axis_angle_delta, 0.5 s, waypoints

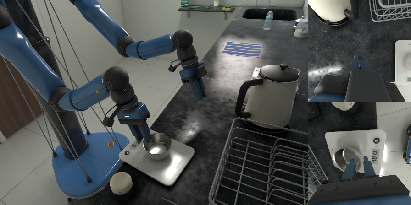R 643 -206 70, 30 0 -95, -95 0 -30, 26. L 759 50 108, 39 -13 -91, -32 -95 0, 10. Camera 944 -620 571, -42 70 -58, 88 46 -8

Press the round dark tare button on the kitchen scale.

right position: -3.2 -4.5 -1.8; rotation: 0.02 -1.00 -0.01 3.6
left position: 0.0 0.0 0.0; gripper: 0.7
